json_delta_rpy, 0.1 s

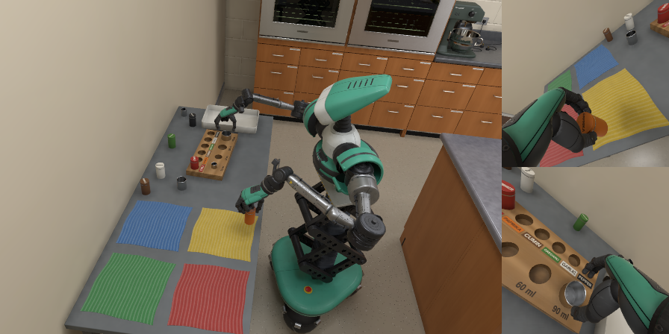R 479 -461 97, -1 0 -100, 97 -26 -1, 64, tips 15 7 124, 24 86 126, 6 86 125, -10 40 66, -21 39 59. L 471 241 183, 0 0 -100, -98 17 1, 33, tips 15 -20 124, 24 -67 125, 6 -68 125, -10 -43 56, -22 -42 51. Base. Camera 700 1223 1190, -17 -76 -62, -98 16 7

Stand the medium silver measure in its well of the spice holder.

{"right": {"position": {"x": 7.1, "y": 11.2, "z": 7.4}, "rotation": {"roll": 0.0, "pitch": -0.1, "yaw": 1.0}}, "left": {"grip": 0.18}}
